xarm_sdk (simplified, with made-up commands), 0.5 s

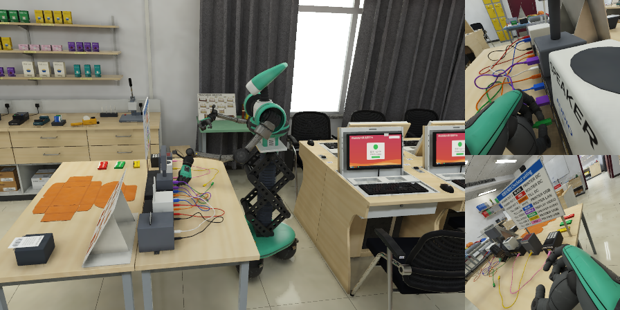R 398 -290 217, -13 90 -41, 99 14 0, 15, tips 17 26 106, 17 68 108, 6 43 74, -10 40 66, -22 39 60. L 619 292 22, 45 6 -89, 13 -99 0, 0, tips 17 -36 106, 19 -56 108, 6 -45 63, -10 -43 56, -22 -42 51. Base. Camera 576 2200 934, -14 -93 -35, -99 14 3
right.set_servo_cartesian([398.0, -290.1, 217.1, -180.0, -65.8, 98.1])
right.set_gripper_position(129)
right.move_thumb(16.7, 26.2, 106.1)
right.move_index(17.0, 68.4, 107.9)
right.move_middle(6.4, 43.1, 74.4)
right.move_ring(-10.2, 40.2, 66.1)
right.move_little(-21.6, 38.7, 59.7)
left.set_servo_cartesian([619.0, 292.4, 21.6, 180.0, -27.1, 7.5])
left.set_gripper_position(0)
left.move_thumb(17.1, -35.6, 105.9)
left.move_index(18.6, -56.1, 108.1)
left.move_middle(6.1, -45.2, 62.9)
left.move_ring(-9.8, -43.1, 56.3)
left.move_little(-21.8, -41.9, 50.9)
base.move(0.0, 0.0, 0.0)

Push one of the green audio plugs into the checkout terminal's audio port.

right.set_servo_cartesian([398.8, -289.9, 216.7, -179.8, -65.8, 98.0])
right.move_index(16.4, 68.3, 108.6)
right.move_middle(6.4, 43.2, 74.1)
right.move_ring(-10.2, 40.1, 66.0)
right.move_little(-21.2, 39.2, 59.3)
left.set_servo_cartesian([632.8, 292.6, 21.8, 180.0, -27.0, 11.3])
left.move_thumb(22.2, -62.6, 86.9)
left.move_index(25.6, -30.1, 86.1)
left.move_middle(6.1, -45.2, 63.0)
left.move_ring(-10.8, -43.1, 55.3)
left.move_little(-22.1, -41.9, 51.2)
base.move(0.1, 0.0, 0.0)
